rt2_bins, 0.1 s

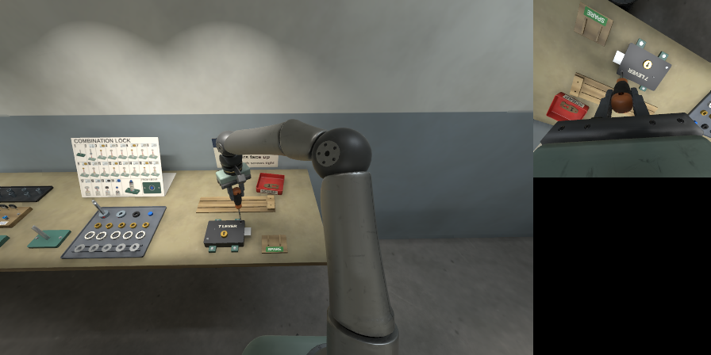R 543 270 207, -2 -1 -100, -54 84 0, 31. Camera 16 151 750, 76 1 -65, 1 -100 0

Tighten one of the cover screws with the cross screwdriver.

0 128 128 128 130 128 83 203
